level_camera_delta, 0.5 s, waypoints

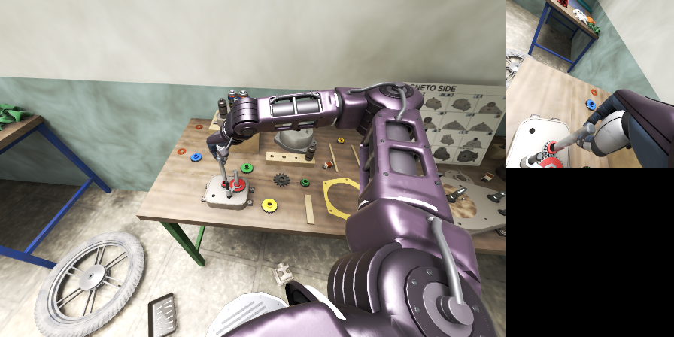R -98 388 376, 0 100 0, -81 0 59, 3, tips 13 28 105, 13 50 106, 5 38 53, -9 35 47, -18 35 43. Base. Head -29 49. Camera 559, 0 75 66, 100 0 0

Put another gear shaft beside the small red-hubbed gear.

R498520500500500500497t502516494i503485494m500499501r500500500l500500500 B500500500
